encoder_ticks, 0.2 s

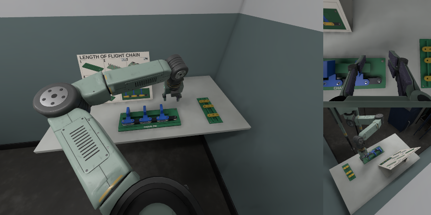R joints -47 104 81 117 94 82 -74, 735 -103 105, 39 -3 -92, 3 -100 5, 60. Torso joints 618. Base. Camera 237 -7 530, 70 -6 -71, -8 -100 0
1508,3233,2967,3374,3122,2984,1206,60,618,0,0,2048

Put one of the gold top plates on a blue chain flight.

1605,3234,2995,3323,3136,2979,1163,66,618,0,0,2048
